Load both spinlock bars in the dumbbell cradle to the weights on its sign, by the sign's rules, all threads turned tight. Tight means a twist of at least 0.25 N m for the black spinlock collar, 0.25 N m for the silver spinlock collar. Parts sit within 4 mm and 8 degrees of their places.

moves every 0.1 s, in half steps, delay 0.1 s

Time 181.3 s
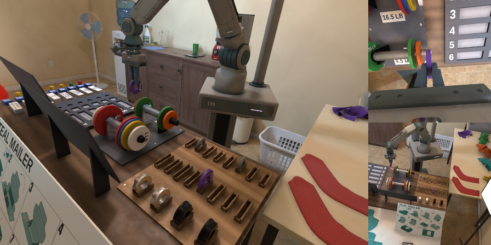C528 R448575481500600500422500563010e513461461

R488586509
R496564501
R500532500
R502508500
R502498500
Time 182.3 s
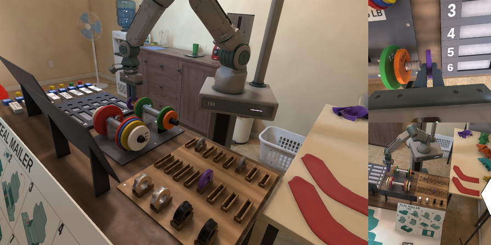C528 R445595483500600501423499563010e500471460

R522498481e515494486
R526498480
R528498477
R526498480
R519498483
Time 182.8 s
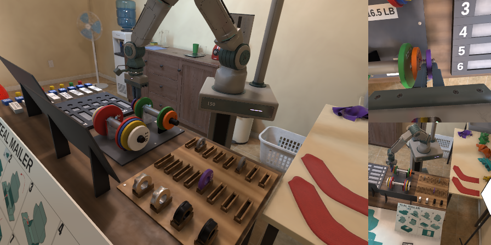C528 R452595478500600501422499563010e505468458

R510500491500500498500
hold
hold
hold
R500500500500500500510
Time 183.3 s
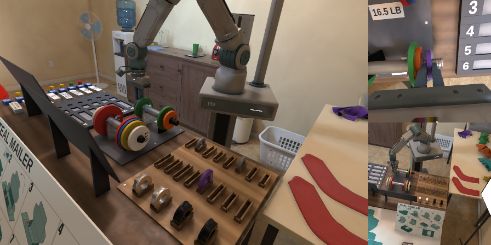C528 R455595476500600500422500563010e506468457

R500498500500500500506
R500494498
R500474500
R503452497500500500508
R517444476
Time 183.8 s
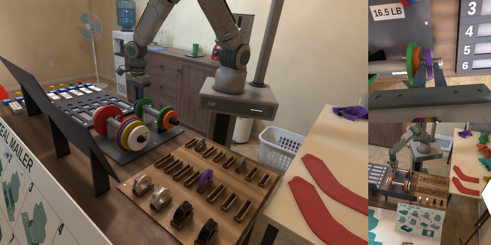C528 R454593476500600501422500563016e508466457

R532448452
R546464430
R553482416e565482469
R557494409
R559502407
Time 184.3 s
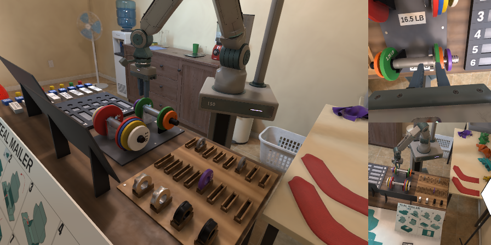C528 R464581462500600500422500563024e523459453

R557506409
R557510409
R559510409
R560510410
R557510409500500500500e546512461
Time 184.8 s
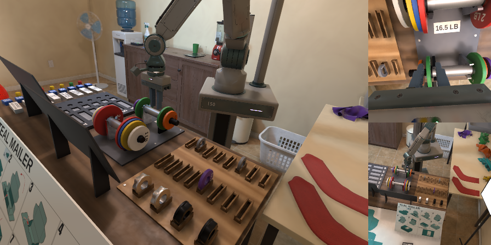C528 R480583436500600500423500563024e537458445

R557510409
R557512409
R558512411
R557510409
R559510409
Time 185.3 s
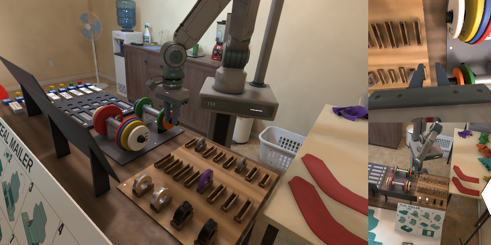C528 R496586412500600500423500563024e550462436

R559510409500500500500
R557512409e547532463
R558514411
R558518411
R554524414500500500500
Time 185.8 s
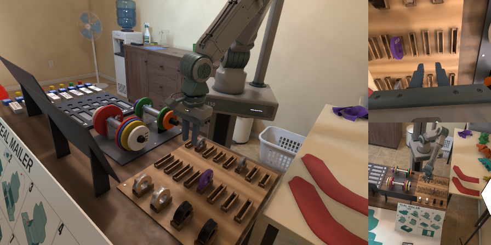C528 R513589387500600500423500563024e562469426

R551530419
R538536442
R520538469
R508524488
hold
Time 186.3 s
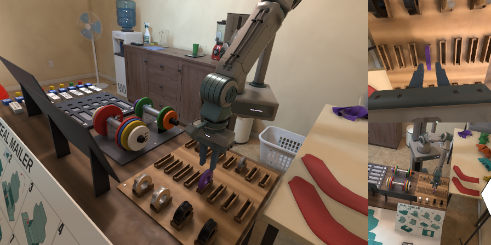C528 R524597370500600501423499563024e568480417

hold
hold
R498516500
R496532501
R498530500
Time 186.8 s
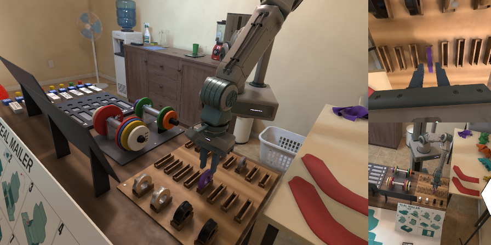C528 R525600369500600500423500563024e568481417

R500518500
R500510502
hold
R500500500
R500498500500500500476
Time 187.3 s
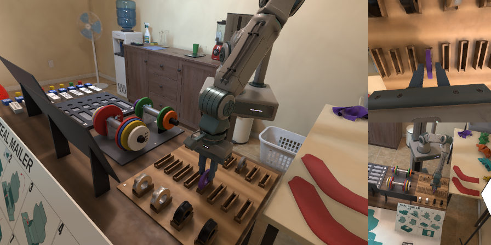C528 R524605369500600500423500563024e567484415

hold
hold
hold
R500496500
R500476500e510490508
R497454507e512476518
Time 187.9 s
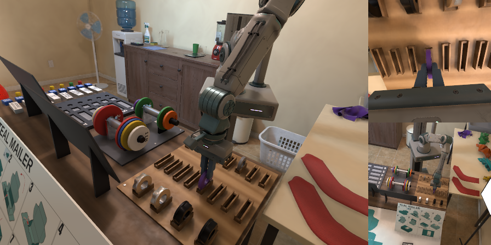C528 R524604369500600500423500563010e567484415

R491446531
R483448559
R476460583
R471470597
R468478604
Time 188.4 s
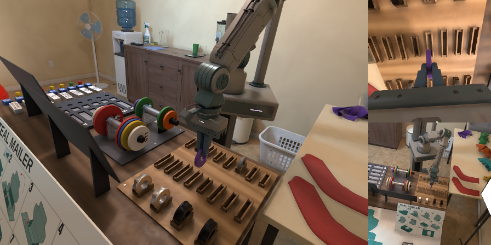C528 R520592383500600500423500563010e567472424

R467484606
R467488608e471462544
R469490608e469466544
R469492606e465468545
R469496606500500500500e460474542
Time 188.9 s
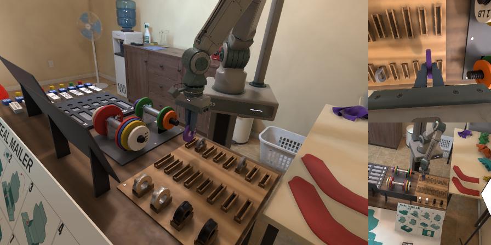C528 R511589412500600500423500563010e558460437

R470506601e455482535
R473516590e450492526
R483528559e455504508
R492532527e463514492
R497522507500500500500e479512488
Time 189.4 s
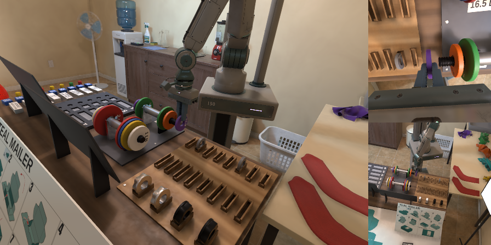C528 R504593435500600500423500563010e546456445

Re493504495
hold
hold
R494498508
R485498516
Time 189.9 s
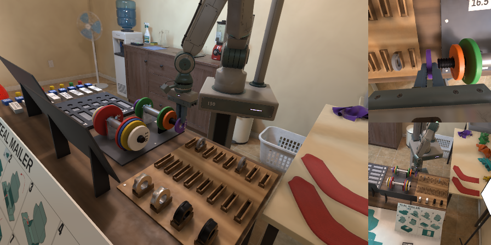C528 R504595435500600500423500563010e543458443

R482498519
R479498517
R476498520
R473500525
R474500522
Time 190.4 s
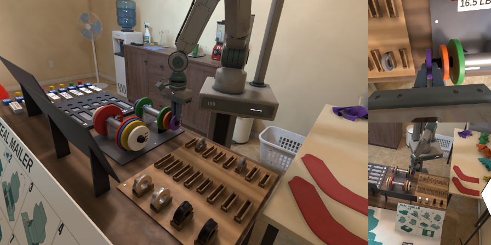C528 R498595440500600500422500563010e538458445

R481498515
R490498509
hold
hold
hold
R502500500500500500510
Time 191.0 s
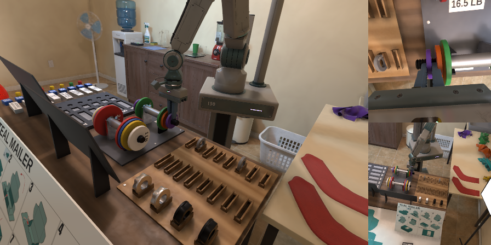C528 R494595443500600500423500563010e535458446

R502500500500500500506
hold
hold
R500490500
R500470500
